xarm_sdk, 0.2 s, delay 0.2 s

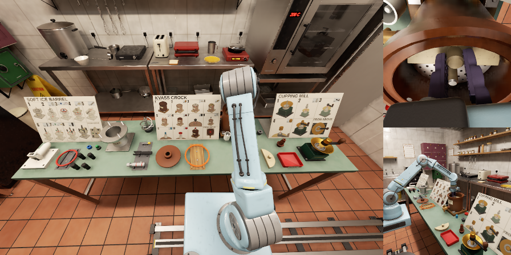R 628 -69 156, -1 -1 -100, 96 27 -1, 18. Base. Head 0 49. Camera 19 185 722, 66 0 -75, 0 -100 0
arm.set_servo_cartesian([628.4, -69.1, 155.8, -179.4, 0.3, 105.7])
arm.set_gripper_position(215)
base.move(0.0, 0.0, 0.0)
head.move(0.1, 48.8)

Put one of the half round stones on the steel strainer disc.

arm.set_servo_cartesian([627.4, -69.2, 153.9, -179.6, 0.3, 105.7])
arm.set_gripper_position(335)
base.move(0.0, -0.1, 0.0)
